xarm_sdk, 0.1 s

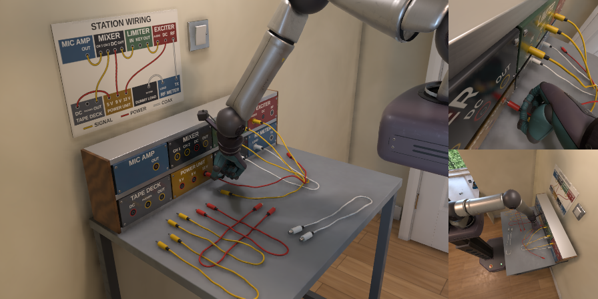R 635 25 32, 32 34 -89, 12 -94 -31, 0, tips 16 38 106, 19 52 108, 7 45 62, -10 44 55, -22 42 50. Base. Camera -76 785 594, 61 -68 -41, -76 -65 -3
arm.set_servo_cartesian([634.5, 24.8, 31.5, -160.6, -20.1, 0.7])
arm.set_gripper_position(0)
arm.move_thumb(16.5, 38.2, 106.5)
arm.move_index(19.0, 51.8, 108.4)
arm.move_middle(6.8, 45.4, 62.5)
arm.move_ring(-10.5, 43.6, 55.3)
arm.move_little(-22.0, 41.9, 50.5)
base.move(0.0, 0.0, 0.0)

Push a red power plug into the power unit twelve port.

arm.set_servo_cartesian([646.5, 26.7, 35.9, -160.6, -20.2, 0.5])
arm.move_thumb(20.6, 60.9, 90.5)
arm.move_index(24.0, 30.8, 90.4)
arm.move_middle(6.8, 45.4, 62.7)
arm.move_ring(-10.6, 43.8, 54.9)
arm.move_little(-21.4, 41.6, 50.9)
